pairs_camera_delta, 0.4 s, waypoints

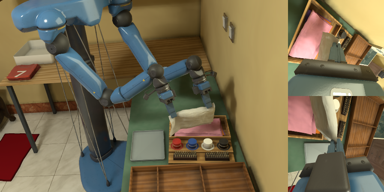R 140 90 1351, 37 91 17, 23 9 -97, 8. L 319 46 1391, 35 92 19, 23 11 -97, 2. Base. Camera 1798, -9 -84 -54

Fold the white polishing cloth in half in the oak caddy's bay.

R: position x=+19 y=-15 z=+21 rotation rx=+2.9 ry=+13.1 rz=+6.0 grip=-3 | L: position x=+28 y=+13 z=-23 rotation rx=+3.1 ry=+13.3 rz=+5.9 grip=-2 | base forward=+0 left=+0 turn_left=+0.0
